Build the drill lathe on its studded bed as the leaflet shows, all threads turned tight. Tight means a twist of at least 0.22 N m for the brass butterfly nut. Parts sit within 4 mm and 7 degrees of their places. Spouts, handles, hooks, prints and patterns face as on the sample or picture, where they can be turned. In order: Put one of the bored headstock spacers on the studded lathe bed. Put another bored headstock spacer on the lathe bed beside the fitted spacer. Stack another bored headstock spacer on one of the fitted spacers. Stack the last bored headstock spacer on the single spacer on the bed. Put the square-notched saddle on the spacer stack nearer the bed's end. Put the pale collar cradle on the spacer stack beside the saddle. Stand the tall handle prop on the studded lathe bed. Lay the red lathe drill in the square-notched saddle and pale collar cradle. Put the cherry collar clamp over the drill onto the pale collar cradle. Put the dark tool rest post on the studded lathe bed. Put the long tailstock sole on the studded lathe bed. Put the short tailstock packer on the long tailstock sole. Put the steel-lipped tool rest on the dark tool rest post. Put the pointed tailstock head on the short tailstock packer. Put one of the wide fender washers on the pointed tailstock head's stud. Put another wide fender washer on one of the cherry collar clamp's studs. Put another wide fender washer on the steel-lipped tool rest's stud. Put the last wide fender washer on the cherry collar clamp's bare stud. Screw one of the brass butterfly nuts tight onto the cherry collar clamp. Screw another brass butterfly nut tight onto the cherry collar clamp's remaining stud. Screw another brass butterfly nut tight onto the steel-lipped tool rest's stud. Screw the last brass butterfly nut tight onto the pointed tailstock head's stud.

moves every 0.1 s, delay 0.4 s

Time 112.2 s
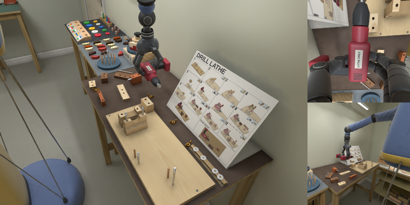C539 R492639492501600501407502462049t500463676i515535678m485535678e488496399

R476497448500496500500e484519440
R477498449500496500500e482515442
R479501452500497500500
R480509457500497500500
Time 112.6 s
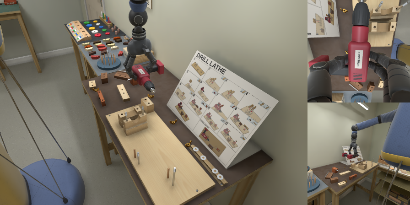C539 R482635467500600501410501457049t500463676i515535678m485535678e484498374

R484517467
R489520478500498499500e490519478
R494521489e494525486
R496519495e497520492
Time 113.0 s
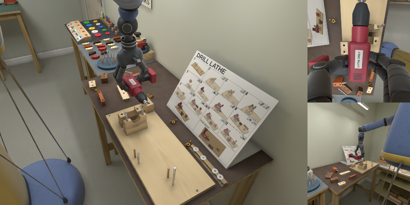C539 R475637450500600501412501453049t500463676i515535678m485535678e476504352

R498513499
R498507500
R498502501
R498499500
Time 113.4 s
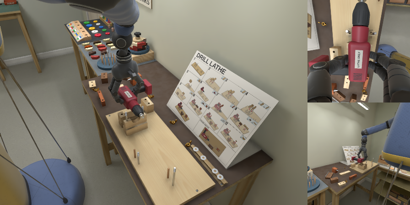C539 R472647443500600501413501452049t500463676i515535678m485535678e474512347

hold
hold
hold
hold
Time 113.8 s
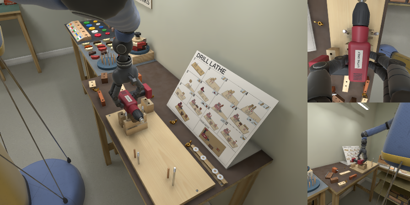C539 R472650443500600501412501452049t500463676i515535678m485535678e474514348

R498497501
hold
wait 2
R499497500
R499499500500501498500
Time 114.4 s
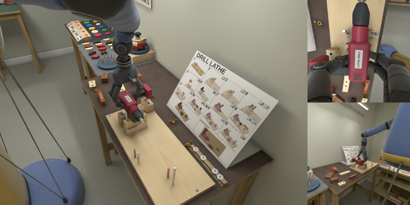C539 R472651443500600501412501452049t500463676i515535678m485535678e474514348

R499501499
R498502499501501498500
R498503500501501499500
R498503500
R499504501
R499505500
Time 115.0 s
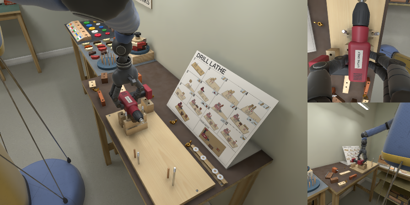C539 R472652443501600500412502452049t500463676i515535678m485535678e474515348

R499505500
R499504500
R498503501
R498502501
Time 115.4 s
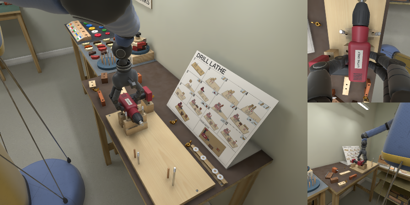C539 R472656443502600501412502453049t500463676i515535678m485535678e475516348

R498500501
hold
R498497500
hold
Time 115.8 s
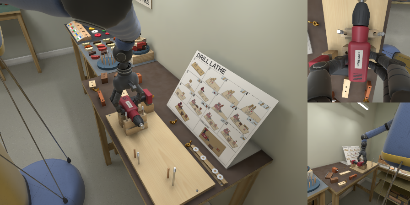C539 R472659443502600501412502453049t500463676i515535678m485535678e475518349

hold
hold
hold
hold
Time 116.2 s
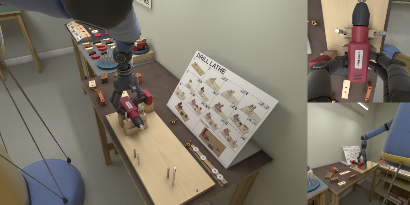C539 R472659443502600501412502453049t500463676i515535678m485535678e475518349

R499499501500500500500t500520495i500484497m500484497
Rt500508498i500493499m500493499
Rt500499500i500501500m500501500
Rt500498500i500502500m500502500
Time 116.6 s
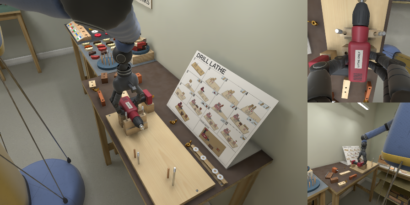C539 R472659443502600501412502453049t500463676i515535678m485535678e475518349

Rt500497500i500503500m500503500
Rt500496500i500504500m500504500
R498499500t500494500i500505500m500505500
Rt500494500i500506500
Rt500495500i500506500
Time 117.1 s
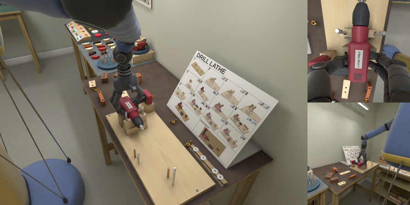C539 R472659443501600501412502453054t500461676i515538678m485538678e475518349

Rt500496501i500505500
hold
Ri500503501
hold
